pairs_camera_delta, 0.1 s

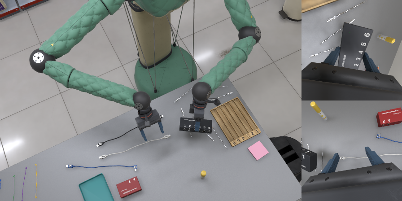R 14 167 1631, 28 79 54, -91 40 -13, 81. L 232 114 1657, 0 75 66, -13 65 -75, 70. Camera 1692, -6 -41 -91

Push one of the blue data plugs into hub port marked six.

R: position x=-11 y=+13 z=+2 rotation rx=-5.5 ry=-15.4 rz=-8.8 | L: position x=+0 y=+0 z=-1 rotation rx=-0.1 ry=+0.0 rz=+0.0 grip=-10
